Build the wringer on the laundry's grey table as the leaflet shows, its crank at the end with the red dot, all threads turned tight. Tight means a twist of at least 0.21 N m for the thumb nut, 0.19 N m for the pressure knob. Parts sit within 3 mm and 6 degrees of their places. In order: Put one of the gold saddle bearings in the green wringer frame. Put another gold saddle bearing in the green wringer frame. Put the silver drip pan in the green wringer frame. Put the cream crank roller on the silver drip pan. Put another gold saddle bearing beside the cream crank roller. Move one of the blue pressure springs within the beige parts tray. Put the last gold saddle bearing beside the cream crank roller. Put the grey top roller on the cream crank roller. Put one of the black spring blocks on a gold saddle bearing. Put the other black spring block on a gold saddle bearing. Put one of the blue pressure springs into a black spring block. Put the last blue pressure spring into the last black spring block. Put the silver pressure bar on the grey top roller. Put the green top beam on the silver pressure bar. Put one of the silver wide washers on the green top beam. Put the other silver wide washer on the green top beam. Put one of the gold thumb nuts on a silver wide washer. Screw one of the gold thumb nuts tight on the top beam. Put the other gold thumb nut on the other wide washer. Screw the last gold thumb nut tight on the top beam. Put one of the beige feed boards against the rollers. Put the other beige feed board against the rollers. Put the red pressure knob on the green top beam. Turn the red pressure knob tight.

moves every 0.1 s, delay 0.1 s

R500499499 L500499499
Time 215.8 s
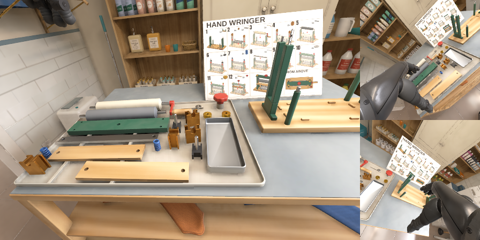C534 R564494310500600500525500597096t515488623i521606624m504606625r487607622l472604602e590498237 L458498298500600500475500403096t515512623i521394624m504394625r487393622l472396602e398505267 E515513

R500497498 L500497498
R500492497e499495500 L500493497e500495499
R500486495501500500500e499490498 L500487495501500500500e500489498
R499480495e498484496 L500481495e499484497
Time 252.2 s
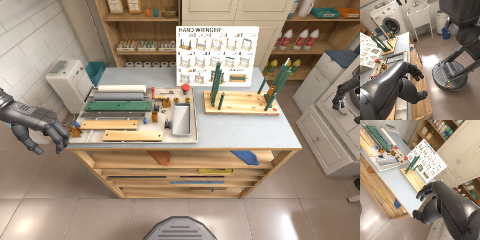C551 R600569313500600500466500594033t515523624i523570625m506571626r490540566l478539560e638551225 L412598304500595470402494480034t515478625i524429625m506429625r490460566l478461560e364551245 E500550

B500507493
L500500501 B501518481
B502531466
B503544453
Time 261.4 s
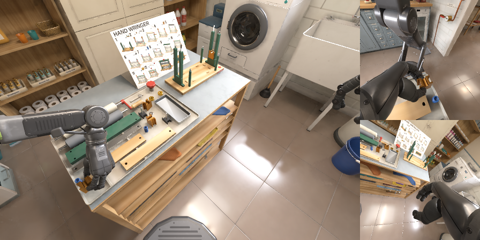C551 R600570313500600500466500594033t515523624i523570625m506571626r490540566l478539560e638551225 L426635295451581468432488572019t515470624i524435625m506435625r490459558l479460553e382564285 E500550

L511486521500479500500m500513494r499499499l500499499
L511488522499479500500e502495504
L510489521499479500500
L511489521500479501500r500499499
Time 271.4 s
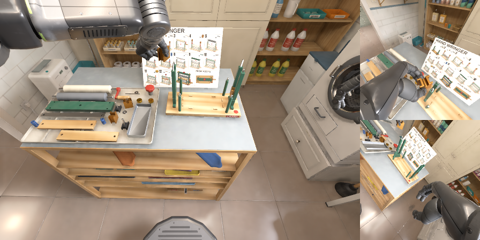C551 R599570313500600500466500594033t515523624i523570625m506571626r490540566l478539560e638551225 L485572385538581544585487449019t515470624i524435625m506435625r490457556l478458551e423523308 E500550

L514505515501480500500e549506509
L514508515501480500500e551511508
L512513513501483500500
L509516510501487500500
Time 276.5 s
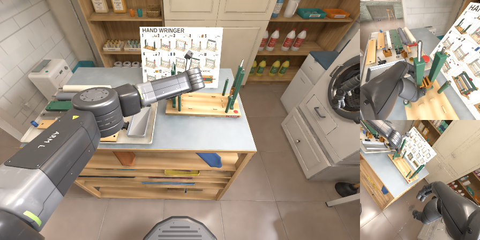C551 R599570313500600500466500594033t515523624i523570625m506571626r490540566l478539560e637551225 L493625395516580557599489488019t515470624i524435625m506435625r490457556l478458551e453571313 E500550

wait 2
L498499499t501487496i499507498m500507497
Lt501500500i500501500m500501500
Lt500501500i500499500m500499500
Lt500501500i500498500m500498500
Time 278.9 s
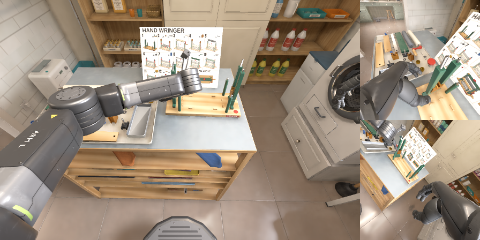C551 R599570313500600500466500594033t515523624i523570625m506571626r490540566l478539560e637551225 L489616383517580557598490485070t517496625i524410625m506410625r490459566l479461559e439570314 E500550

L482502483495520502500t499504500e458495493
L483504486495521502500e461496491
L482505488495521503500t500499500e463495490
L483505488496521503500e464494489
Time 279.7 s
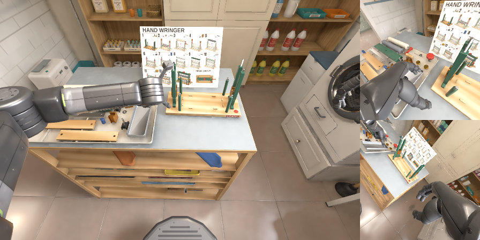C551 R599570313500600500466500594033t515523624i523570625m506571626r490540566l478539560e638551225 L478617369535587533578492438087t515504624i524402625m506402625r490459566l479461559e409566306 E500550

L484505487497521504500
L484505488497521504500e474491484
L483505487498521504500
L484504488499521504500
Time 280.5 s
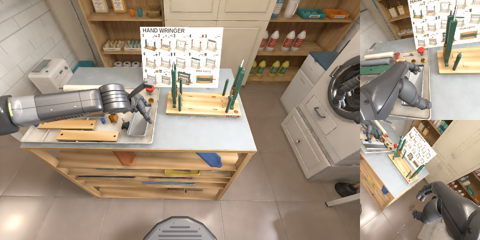C551 R600570313500600500466500594033t515523624i523570625m506571626r490540566l478539560e638551225 L466622359535593507533494406087t515504624i524402625m506402625r490459566l479461559e389561294 E500550

L485504488500521504500e485491485
L485505487500521505500e485490485
L485505487501521505500e487490486
L485506487501521505500
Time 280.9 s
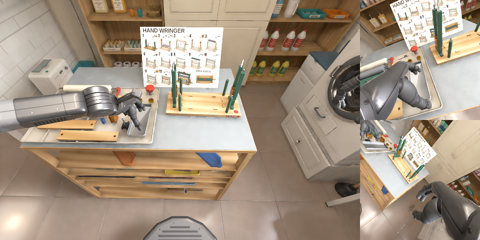C551 R600570313500600500466500594033t515523624i523570625m506571626r490540566l478539560e638551225 L460624353530595497506495400087t515504624i524402625m506402625r490459566l479461559e383559287 E500550

L484505487501521504500
L485505487501521504500
L485505487502521504500
L485506486502521505500
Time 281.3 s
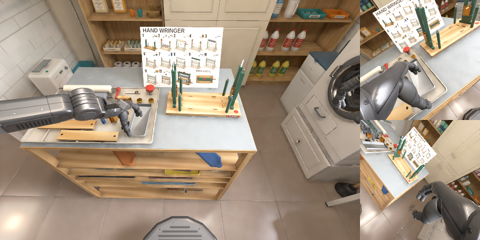C551 R600570313500600500466500594033t515523624i523570625m506571626r490540566l478539560e638551225 L454627347521597491475497403087t515504624i524402625m506402625r490459566l479461559e377555281 E500550

L485505486502521504500
L486505487502520504500
L491503492502513503500
L496501497
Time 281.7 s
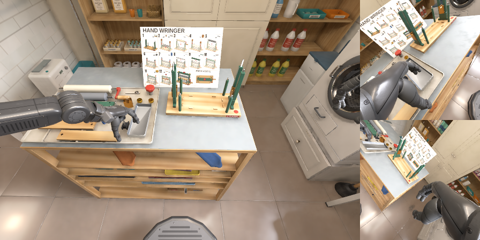C551 R600570313500600500466500594033t515523624i523570625m506571626r490540566l478539560e638551225 L449629342514598489452497412087t515504624i524402625m506402625r490459566l479461559e375554277 E500550

L499500500500501500500
hold
hold
hold
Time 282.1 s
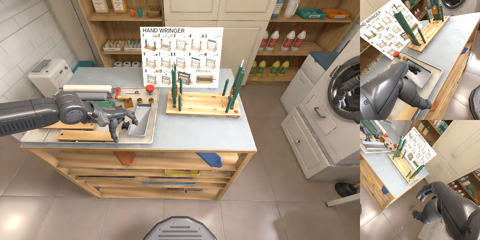C551 R600570313500600500466500594033t515523624i523570625m506571626r490540566l478539560e638551225 L448629342512599490448498415087t515504624i524402625m506402625r490459566l479461559e375554276 E500550

hold
hold
L500501500
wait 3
B500501499
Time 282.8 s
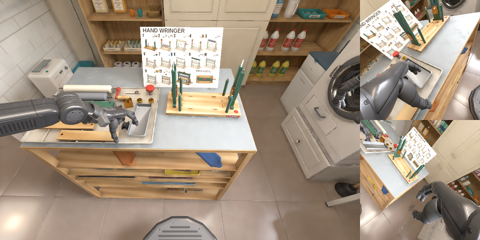C551 R600570313500600500466500594033t515523624i523570625m506571626r490540566l478539560e638551225 L448630342512599490448497415087t515504624i524402625m506402625r490459566l479461559e375554277 E500550

B502505491
B507512476
L498500501 B512520459
B516528445
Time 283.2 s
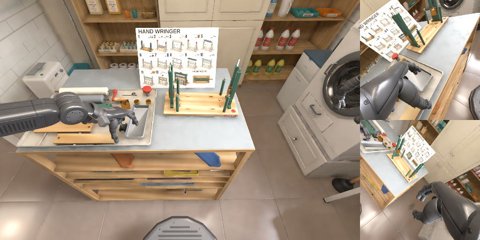C550 R599570313499600500466500594033t515523624i523570625m506571626r490540566l478539560e638551227 L447629342512599490448498415087t515504624i524402625m506402625r490459566l479461559e374554275 E500550

B519534434
B521536429
B522537427
B521535431
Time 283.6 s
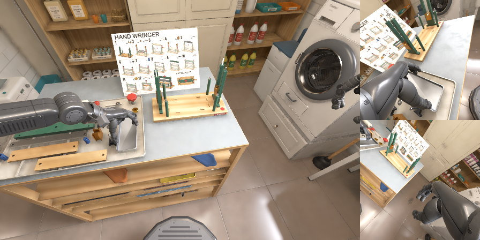C551 R599569313500600500466500594033t515523624i523570625m506571626r490540566l478539560e640551228 L448630342513599490448498415087t515504624i524402625m506402625r490459566l479461559e376554272 E500550

B518529441
B514523453
B508515470
hold
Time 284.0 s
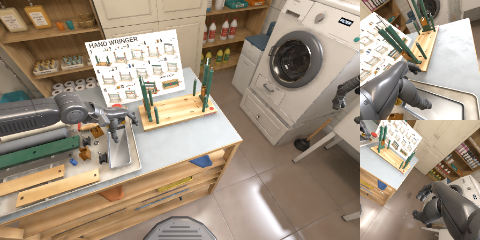C551 R600569313500600500466500594033t515523624i523570625m506571626r490540566l478539560e640551225 L448630341513599489448497415087t515504624i524402625m506402625r490459566l479461559e376554274 E500550

hold
hold
hold
hold
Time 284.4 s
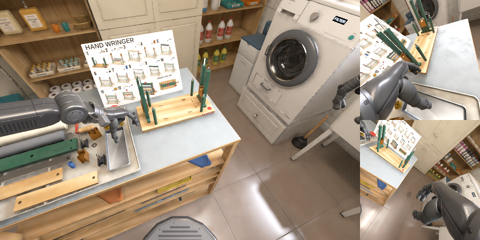C551 R600570313500600500466500594033t515523624i523570625m506571626r490540566l478539560e637551225 L448630342512599490448498415087t515504624i524402625m506402625r490459566l479461559e374554277 E500550

hold
L494501498501507501500
L492501494502514502500
L489500491504519503500
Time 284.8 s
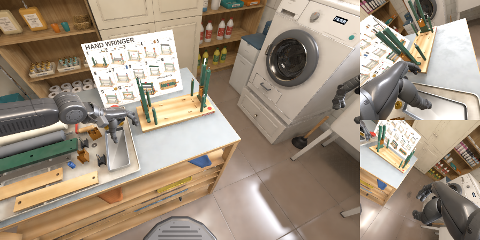C551 R600570313500600500466500594033t515523624i523570625m506571626r490540566l478539560e638551225 L446630341510599490441498419087t515504624i524402625m506402625r490459566l479461559e374554276 E500550

L489501490504519503500
L489501491504519502500
L489502491503519502500
L488501492503519502500
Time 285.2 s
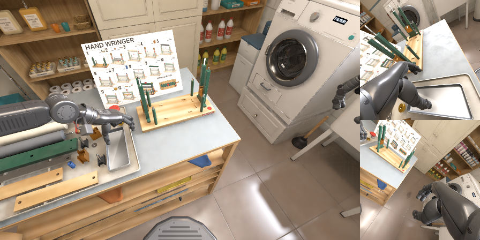C551 R600570313500600500466500594033t515523624i523570625m506571626r490540566l478539560e638551225 L442631338505600493425499434087t515504624i524402625m506402625r490459566l479461559e373555273 E500550

L488502491504519502500
L488501491504519502500
L489503491504518502500
L491510494503514501500
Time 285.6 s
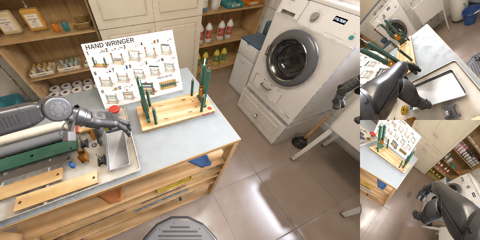C551 R600570313500600500466500594033t515523624i523570625m506571626r490540566l478539560e638551225 L438631334501600497410500456087t515504624i524402625m506402625r490459566l479461559e371556270 E500550

L494518496502509500500e502505503
L497516498
L499507500
hold
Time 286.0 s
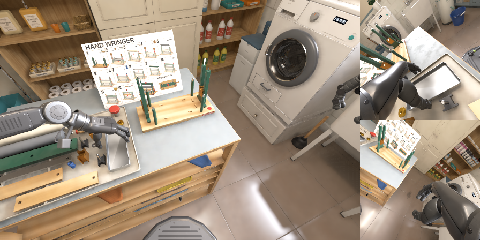C551 R600570313500600500466500594033t515523624i523570625m506571626r490540566l478539560e638551225 L436637333501600500406500466087t515504624i524402625m506402625r490459566l479461559e371558270 E500550

hold
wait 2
L500507500500501500500
L501515499
L501519499
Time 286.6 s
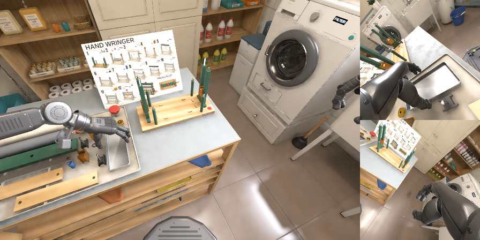C551 R600570313500600500466500594033t515523624i523570625m506571626r490540566l478539560e638551225 L436637333500600500406500466087t515504624i524402625m506402625r490459566l479461559e371558270 E500550

L500516500501500501500
L499510500
hold
hold
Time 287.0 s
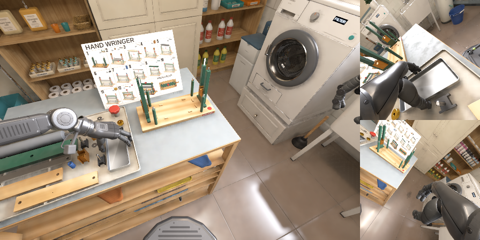C551 R600570313500600500466500594033t515523624i523570625m506571626r490540566l478539560e638551225 L436644332499600500406500466087t515504624i524402625m506402625r490459566l479461559e372561271 E500550

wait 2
L500499501t500497500i500502500m500503500
Lt500494500i500505500m500505500
L501499501m500505500
Lt500495500i500504500m500505500
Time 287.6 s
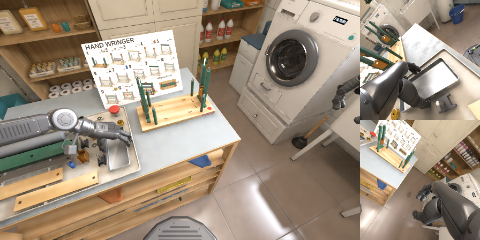C551 R600570313500600500466500594033t515523624i523570625m506571626r490540566l478539560e638551225 L436644333499600500406500466079t515500624i524406626m506406625r490459566l479461559e372561271 E500550

Lt500499500i500505500m500505500
Lt500495500i500501500m500502500
Lt500487501i500504501m500505500r500500498l500499499
Lt501478500i499507501m500507500r500500497l501500497
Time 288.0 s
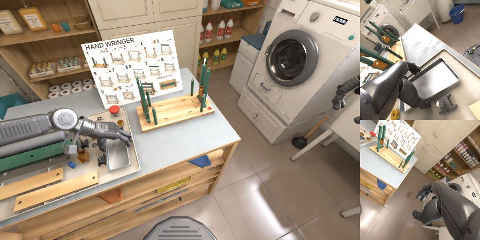C551 R600570313500600500466500594033t515523624i523570625m506571626r490540566l478539560e638551225 L436644333499600501406500466076t515499624i524407625m506408625r490459565l479461559e372561271 E500550

Lt501477500i499510501m500510500l501499497
Li499511500m500511499r500500497
L499497501m500512499r500500497l501499498
L500483501l500500498
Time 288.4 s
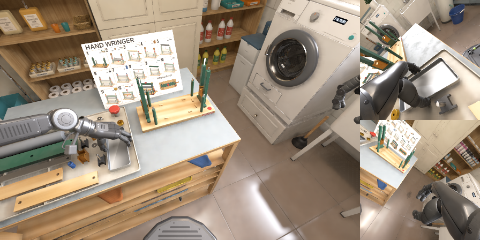C551 R600570313500600500466500594033t515523624i523570625m506571626r490540566l478539560e638551225 L437644333500600501406500466075t515497624i524408626m506408625r490459562l479460556e372561272 E500550

L502466502500498500500r500500497l500500498
L507452507500494500500
L513447512500490500500m500511499r500499497l500499498e499478501
L517446515500487500500
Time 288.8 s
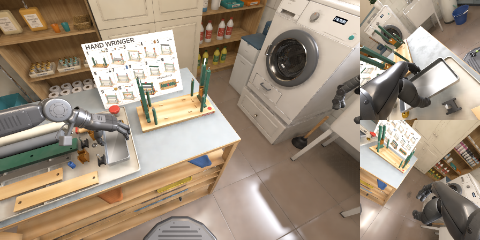C551 R600570313500600500466500594033t515523624i523570625m506571626r490540566l478539560e638551225 L438631334499600501408500462074t515498624i524408625m506408625r490459559l479460554e371557270 E500550

L519445517500486500500
L519446518499485500500r500499498l500499498
L520446519499484500500
L521447520500483500500
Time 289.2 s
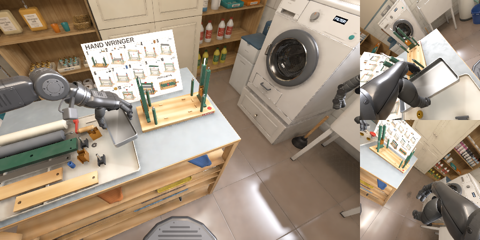C551 R600569313500600500466500594033t515523624i523570625m506571626r490540566l478539560e638551225 L445609341499600500417500445074t515498624i524408625m506408625r490458557l478459551e372549272 E500550

L523449520500483500500e514475519
L525450521500482499500e518471521
L525451523500481499500
L525457523500480500500
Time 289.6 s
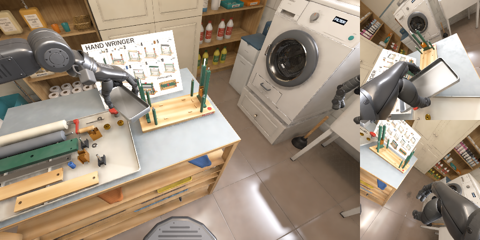C551 R600570313500600500466500594033t515523624i523570625m506571626r490540566l478539560e638551225 L455590349500600500432500427074t515498624i524408625m506408625r490458556l478458551e378540280 E500550

L526459524501479500500
L527466524501479500500
L527471524500479500500
L526478524500479500500e537477523
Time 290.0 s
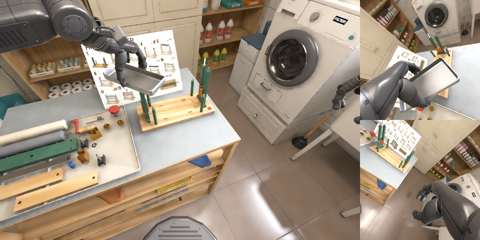C551 R600570313500600500466500594033t515523624i523570625m506571626r490540566l478539560e638551225 L465575358500600500455500411074t515498624i524408625m506408625r490458556l478458551e388529289 E500550

L526482524500479500500e539477521
L525489524501480500500
L526493524501480500500
L524501523500480501500
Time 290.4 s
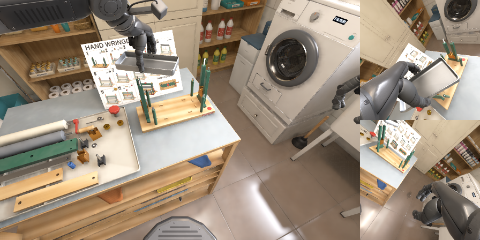C551 R599570313500600500466500594033t515523624i523570625m506571626r490540566l478539560e638551225 L475569368500600500482500402074t515498624i524408625m506408625r490458556l478458551e403521298 E500550

L525505523500480500500
L525512523500479500500
L526517523501479500500
L525526523501480500500e551510516
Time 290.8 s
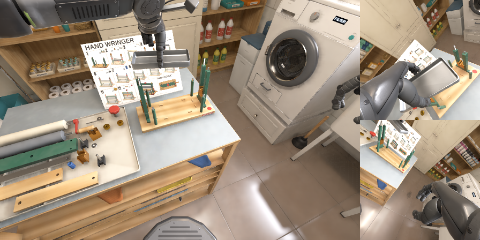C551 R599570313500600500466500594033t515523624i523570625m506571626r490540566l478539560e637551225 L486572377499600499509499400074t515498624i524408625m506408625r490458556l478458551e420520305 E500550

L523533522501481500500
L517544516500486500500
L510551509500491500500
L503557504e513529509
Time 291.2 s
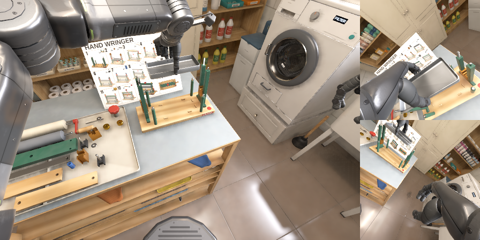C551 R599570313500600500466500594033t515523624i523570625m506571626r490540566l478539560e637551225 L494586385499600499531499405074t515498624i524408625m506408625r490458556l478458551e438526311 E500550

L499559501e508527507
L498559499
L499558498
L499558499
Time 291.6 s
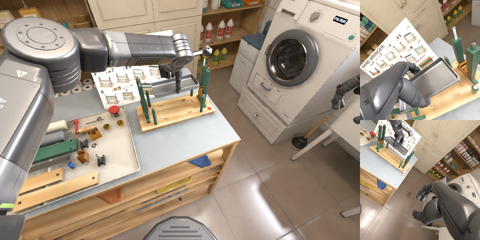C551 R599570313500600500466500594033t515523624i523570625m506571626r490540566l478539560e637551225 L494610386499600499533499406074t515498624i524408625m506408625r490458556l478458551e442538315 E500550

L500556499
L499551499e506538501
L499541499
L498524499t500478499r499499500
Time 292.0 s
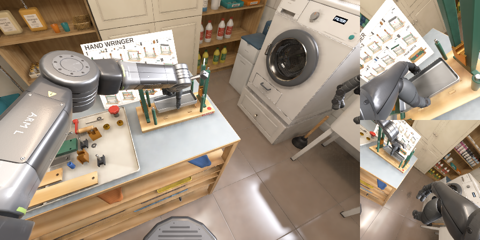C551 R599570313500600500466500594033t515523624i523570625m506571626r490540566l478539560e637551225 L495632385499600499533499406074t515498624i524408625m506408625r490458556l478458551e445552316 E500550

L499508499501500500500
hold
hold
hold
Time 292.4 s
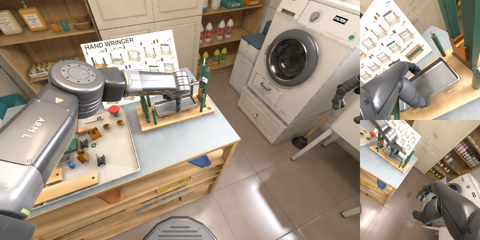C551 R599570313500600500466500594033t515523624i523570625m506571626r490540566l478539560e637551225 L495636385499600500533500406074t515498624i524408625m506408625r490457556l478458551e445557316 E500550

hold
hold
L499498499
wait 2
L498502499499500499500
L497505499498499499500
L497508499
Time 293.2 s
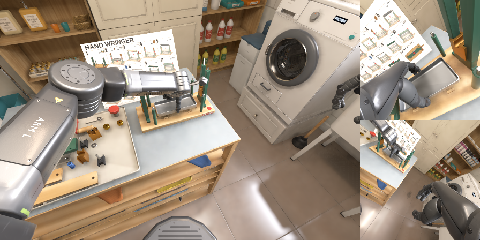C551 R599570313500600500466500594033t515523624i523570625m506571626r490540566l478539560e637551225 L494636385499600499533499406074t515498624i524408625m506408625r490457556l478458551e445557316 E500550

L498506499
hold
L499500499
hold
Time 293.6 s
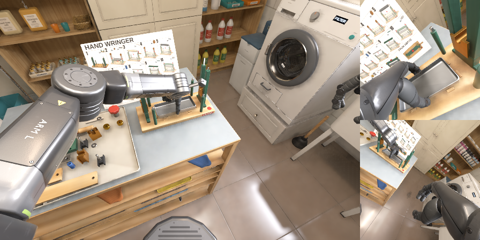C551 R599570313500600500466500594033t515523624i523570625m506571626r490540566l478539560e637551225 L494639385500600498534498406074t514498624i524408625m506408625r490457556l478458551e446559315 E500550

hold
L500499499t500489501i500505501m500506500
Lt501500500i500501500m500501500
Lt500501500i500499500m500499500
L499499499t500501500i500498500m500498500
Lt500501500i500497500m500497500
Lt500502500i500497500m500497500
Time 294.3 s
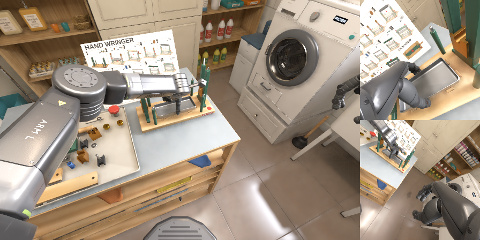C551 R599570313500600500466500594033t515523624i523570625m506571626r490540566l478539560e637551225 L494639385500600498534498406079t515500624i524406625m506406625r490457556l478458551e446559315 E500550

Lt500507500i500494500m500493500r500502503l500501503
Lr501503504
Lm500496500r500500505l501502506
Lr500500503l500501504
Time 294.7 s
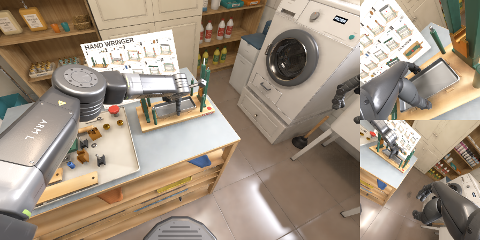C551 R599570313500600500466500594033t515523624i523570625m506571626r490540566l478539560e637551225 L494639385500600498534498406091t515506624i524400625m507400625r490459558l478459553e446559315 E500550

Lr500500502l500500503
Lr500500502l500500502
Lr500500502
Lr500500502l501500502
Lr500500502
L499496499t500497500i500503500m500503500r500501503l501501501
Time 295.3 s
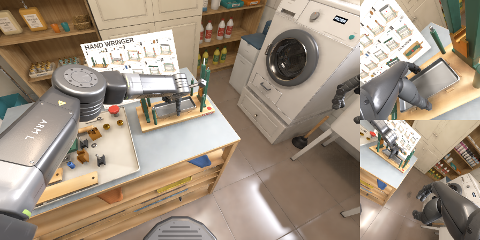C551 R599570313500600500466500594033t515523624i523570625m506571626r490540566l478539560e637551225 L494639385500600498534498406093t515508624i524399625m507399625r490459564l478460559e446559315 E500550

L499482499t500491500i500508500m500508500r500501502
L499466500t500488500i500511500m500512500
L499450500t500489500i500511500m500512500e492470501
L499444499t500489500i500511500m500512500e492464499
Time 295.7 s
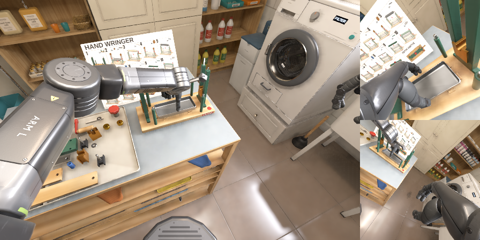C551 R599570313500600500466500594033t515523624i523570625m506571626r490540566l478539560e637551225 L494631385500600498534498406073t515497625i524409626m507409625r490460566l479461559e444556316 E500550

L499439499t500493500i500506500m500507500
L498439499t500494500i500501500m500502500r500500499
L496440500t501500500i500501500m500502500r500499500
L492442501t500497500i500505500m500504500r500500501e492469494
